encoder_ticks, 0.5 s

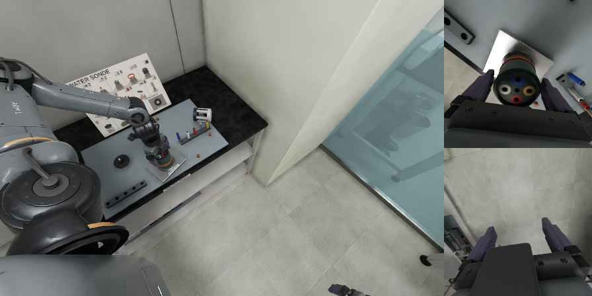R joints 4 1 7 96 1 -100 -8, 455 -301 837, 0 0 -100, 0 -100 0, 94. L joints 63 103 -107 114 -47 -10 41, 201 543 882, 0 0 -100, 82 58 0, 91. Torso joints 507. Base. Head 55 59. Camera 199 55 1624, 29 42 -86, 82 -58 0
2097,2055,2130,3136,2056,910,1957,94,2766,3217,830,3341,1511,1929,2515,91,507,0,0,2048,2670,2724

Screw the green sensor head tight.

2097,2055,2130,3137,2056,909,1957,94,2816,3221,792,3343,1496,1920,3200,91,506,0,0,2048,2670,2724
